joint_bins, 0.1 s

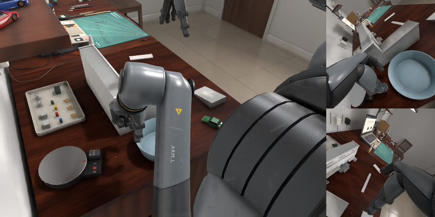R joints 75 46 -50 92 -125 87 -125, 606 -32 263, 0 0 -100, 100 0 0, 96, tips 17 -13 122, 29 106 124, 6 107 125, -18 107 121. L joints -7 21 -18 141 4 -100 25, 419 213 95, -11 3 -99, -99 -1 11, 22, tips 16 -20 124, 26 -73 125, 6 -44 75, -13 -40 67. Torso joints 587. Camera 24 370 540, 64 -40 -66, -52 -85 2

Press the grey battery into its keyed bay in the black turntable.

done
